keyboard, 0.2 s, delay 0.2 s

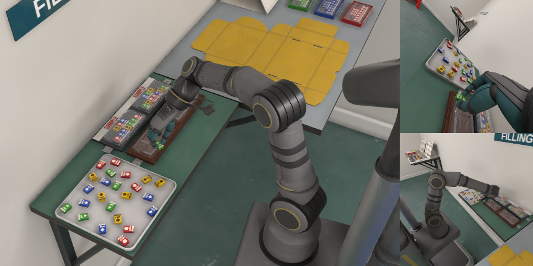R -100 973 901, -14 99 -2, -76 -12 -63, 4, tips 13 28 104, 13 52 106, 5 37 56. Base. Camera 1829, 1 72 69, 100 -1 0

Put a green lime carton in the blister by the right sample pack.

> d11 f4 w42 k1 q7 j2 x4
